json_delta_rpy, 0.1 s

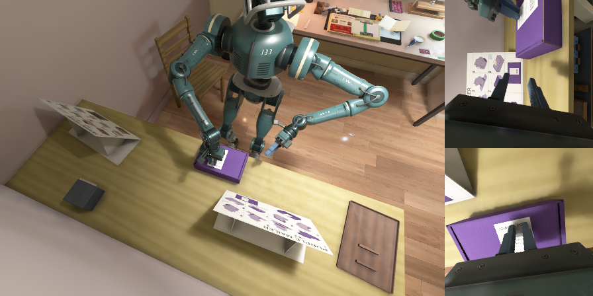R 548 0 86, 15 2 -99, 11 -99 -1, 16. L 408 234 132, 84 -37 -40, -37 16 -92, 40. Base. Camera 869 230 1007, -40 -21 -89, -44 90 -2

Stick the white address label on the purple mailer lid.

{"right": {"position": {"x": -9.1, "y": -0.8, "z": -3.7}}}
